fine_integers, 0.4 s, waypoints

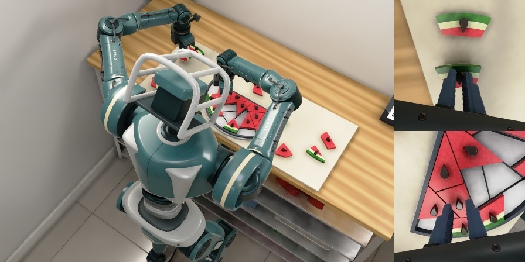R 443 89 62, 0 0 -100, -81 -59 0, 20. L 533 354 63, 0 -2 -100, -36 -93 2, 11. Base. Camera -519 -471 1521, 44 32 -84, 58 -81 0
44303,8913,6176,-27942,14266,21,2016,53292,35420,6252,30726,-5656,90,1123,0,0,0

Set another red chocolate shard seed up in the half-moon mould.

42833,1928,8202,-27276,15551,120,3016,51751,30852,9595,31232,1260,-50,816,-1,0,0
